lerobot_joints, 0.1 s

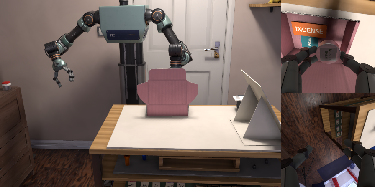R joints -6 52 118 70 -77 -65, 441 -300 161, 26 41 -88, 0 91 42, 74, tips 0 -46 146, 12 45 147, -12 45 147. L joints 9 33 106 33 -104 -72, 481 382 126, 15 1 -99, -16 99 -1, 47, tips 0 34 145, 12 -32 147, -12 -29 146. Torso joints 772. Base. Camera 1887 469 592, -93 -19 -32, -19 98 -3
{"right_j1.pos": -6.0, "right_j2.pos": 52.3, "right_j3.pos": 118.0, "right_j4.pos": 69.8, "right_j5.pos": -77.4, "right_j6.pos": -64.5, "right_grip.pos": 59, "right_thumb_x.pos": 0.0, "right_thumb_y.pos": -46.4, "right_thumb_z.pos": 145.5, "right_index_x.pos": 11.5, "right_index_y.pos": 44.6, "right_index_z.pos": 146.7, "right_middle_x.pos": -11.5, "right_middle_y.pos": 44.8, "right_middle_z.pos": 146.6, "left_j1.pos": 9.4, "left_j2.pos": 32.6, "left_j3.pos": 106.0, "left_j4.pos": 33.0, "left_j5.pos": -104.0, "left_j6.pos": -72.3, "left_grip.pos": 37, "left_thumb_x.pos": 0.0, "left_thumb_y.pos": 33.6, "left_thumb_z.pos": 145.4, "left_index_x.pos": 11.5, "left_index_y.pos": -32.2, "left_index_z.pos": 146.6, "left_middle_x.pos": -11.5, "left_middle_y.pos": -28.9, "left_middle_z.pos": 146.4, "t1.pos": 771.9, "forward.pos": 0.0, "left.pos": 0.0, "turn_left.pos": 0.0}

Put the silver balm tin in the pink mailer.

{"right_j1.pos": -6.1, "right_j2.pos": 52.4, "right_j3.pos": 118.0, "right_j4.pos": 69.9, "right_j5.pos": -77.3, "right_j6.pos": -64.6, "right_grip.pos": 59, "right_thumb_x.pos": 0.0, "right_thumb_y.pos": -45.7, "right_thumb_z.pos": 145.7, "right_index_x.pos": 11.5, "right_index_y.pos": 44.8, "right_index_z.pos": 146.7, "right_middle_x.pos": -11.5, "right_middle_y.pos": 45.1, "right_middle_z.pos": 146.6, "left_j1.pos": 12.5, "left_j2.pos": 21.1, "left_j3.pos": 104.8, "left_j4.pos": 21.5, "left_j5.pos": -107.0, "left_j6.pos": -77.6, "left_grip.pos": 25, "left_thumb_x.pos": 0.0, "left_thumb_y.pos": 23.3, "left_thumb_z.pos": 143.3, "left_index_x.pos": 11.5, "left_index_y.pos": -24.0, "left_index_z.pos": 144.7, "left_middle_x.pos": -11.5, "left_middle_y.pos": -21.9, "left_middle_z.pos": 144.7, "t1.pos": 772.0, "forward.pos": 0.1, "left.pos": 0.2, "turn_left.pos": 0.0}
